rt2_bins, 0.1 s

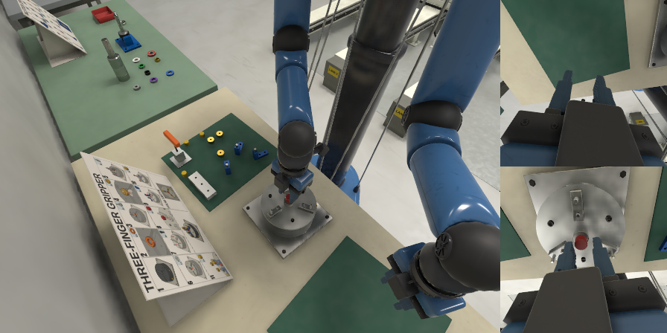R 430 119 131, 0 0 -100, -2 -100 0, 29. L 490 426 223, 0 0 -100, -48 -88 0, 35. Base. Camera 730 320 763, -37 -44 -82, -72 69 -5

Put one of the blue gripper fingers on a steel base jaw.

0 124 113 129 128 128 135 158 128 128 128 128 128 128 161 128 128 128
